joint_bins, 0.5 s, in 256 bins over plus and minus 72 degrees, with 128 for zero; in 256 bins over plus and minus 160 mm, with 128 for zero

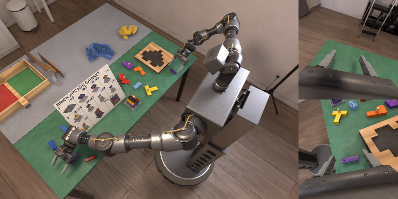R joints 81 75 -123 108 -19 18 -133, 415 -354 55, 21 68 -70, 96 -29 0, 84. L joints 69 38 -84 32 -60 -59 -15, 604 694 80, 1 84 -54, 100 -1 0, 73. Torso joints 715. Base. Camera 67 609 1297, 25 -43 -87, -84 -55 3

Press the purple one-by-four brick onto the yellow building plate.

122 124 127 123 133 128 127 194 128 128 128 128 128 128 128 168 128 128 128 128
